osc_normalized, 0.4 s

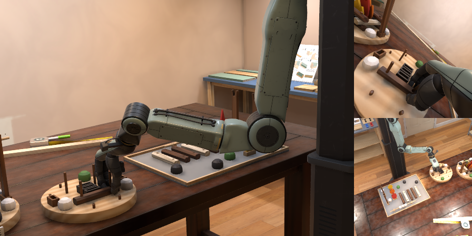R 498 273 961, 3 0 -100, 100 -9 3, 19, tips 20 37 148, 31 76 149, 8 76 149, -14 46 74. Base. Camera -618 1059 1504, 70 -67 -25, -70 -71 -5

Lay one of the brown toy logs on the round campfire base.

[0.000, 0.000, 0.000, 0.000, 0.000, 0.000, 0.61, -0.012, -0.107, 0.031, 0.008, 0.070, 0.020, 0.006, 0.064, 0.021, 0.000, 0.015, -0.004, 0.000, 0.000, 0.000]
